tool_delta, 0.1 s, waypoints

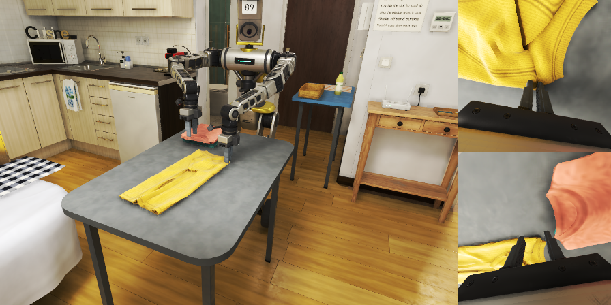R -165 457 1232, 1 100 -7, 46 6 88, 39. L 5 528 1101, -2 100 -4, 49 4 87, 9. Base. Camera 545, 1 41 91, 100 -2 0

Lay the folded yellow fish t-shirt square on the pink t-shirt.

R499499502501499500500 L500498502500499500498 B500500500
